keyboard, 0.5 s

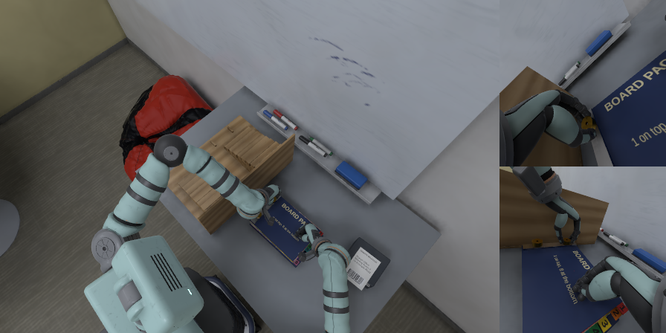R 89 1059 258, -49 87 6, 11 -1 99, 0, tips 11 46 101, 18 40 105, 4 33 99. L 6 1048 392, 2 100 4, -58 5 -81, 18, tips 13 -24 104, 21 -55 105, 5 -55 106. Base. Camera 1872, -7 89 45, 100 8 0

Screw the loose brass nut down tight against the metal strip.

L> e4 z7 thumb -1 10 2 index 0 -8 1 middle 0 -7 2
